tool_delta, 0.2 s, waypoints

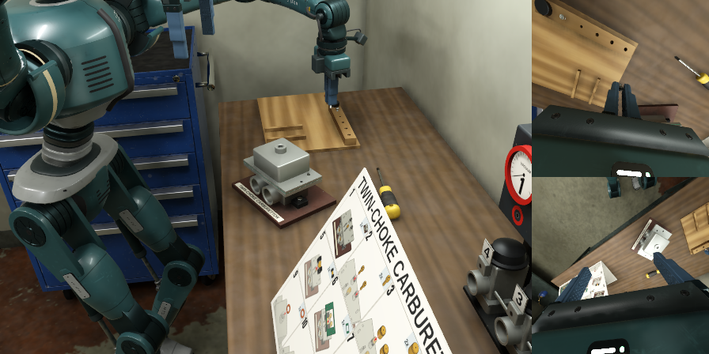R -130 263 842, 0 100 0, 26 0 96, 110. L 132 532 1174, 0 100 1, 30 1 -95, 8. Base. Camera 674, -3 54 84, 100 5 0

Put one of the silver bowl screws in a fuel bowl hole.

R500500500 L469543487500500492492 B500500500
